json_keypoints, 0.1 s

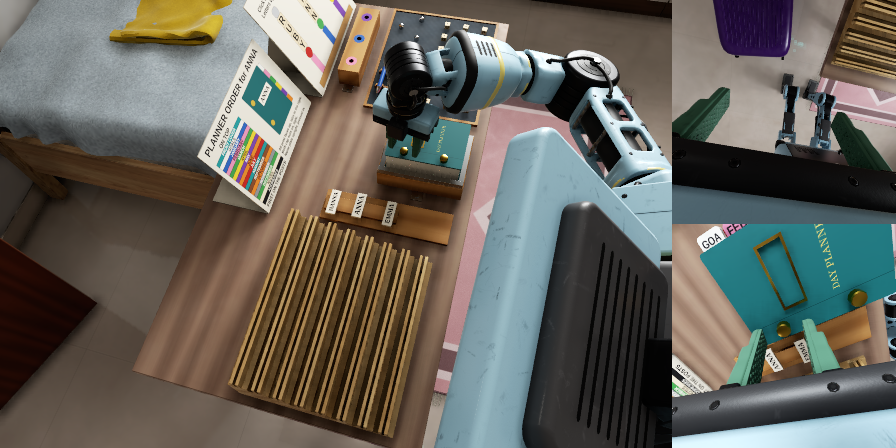R 479 -454 123, 0 2 -100, -98 21 1, 40. L 370 224 389, 0 0 -100, 0 -100 0, 110. Base. Camera 356 151 1036, 20 -40 -89, -95 -29 -9
{"right": {"points": [479.5, -456.0, 242.8, 508.7, -460.3, 122.7, 449.8, -447.9, 123.0]}, "left": {"points": [369.5, 224.6, 508.7, 369.7, 159.5, 388.8, 369.5, 289.5, 388.7]}, "base": [0.0, 0.0, 0.000]}

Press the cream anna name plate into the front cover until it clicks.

{"right": {"points": [481.9, -453.4, 259.0, 512.7, -449.3, 138.9, 449.5, -453.9, 139.2]}, "left": {"points": [369.6, 224.6, 508.7, 369.8, 159.5, 388.7, 369.6, 289.5, 388.6]}}
